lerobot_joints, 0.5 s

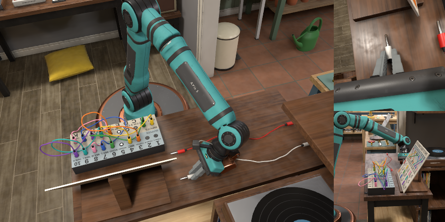R joints -39 12 105 -34 79 -58, 638 301 816, 19 -56 -81, -95 -32 0, 12. Camera 1148 280 1726, -67 -7 -74, -5 100 -6
{"j1.pos": -38.5, "j2.pos": 12.5, "j3.pos": 104.8, "j4.pos": -34.4, "j5.pos": 78.8, "j6.pos": -58.5, "grip.pos": 11}

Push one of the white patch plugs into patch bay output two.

{"j1.pos": -36.7, "j2.pos": 8.5, "j3.pos": 98.5, "j4.pos": -23.3, "j5.pos": 87.4, "j6.pos": -55.2, "grip.pos": 0}
